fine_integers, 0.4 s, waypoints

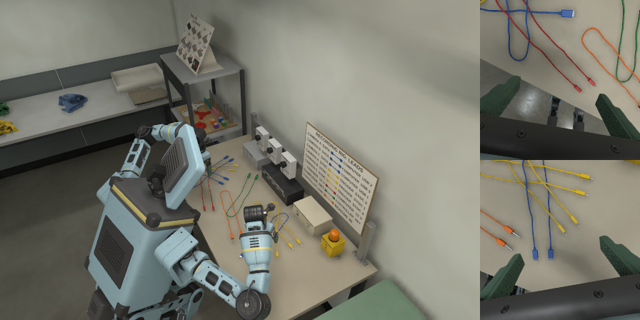R 385 -374 195, 33 9 -94, 26 -97 0, 110. L 475 154 199, 0 0 -100, 0 -100 0, 110. Base. Camera -257 -973 1310, 52 58 -63, 72 -69 -4
38494,-37407,19531,-30243,-3930,-5356,11000,47477,15428,19937,-31414,-28,30,11000,0,0,0

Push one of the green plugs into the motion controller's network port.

38472,-37464,19523,-30245,-3930,-5346,11000,47451,15385,19950,-31411,-32,6,11000,1387,-3415,-2051
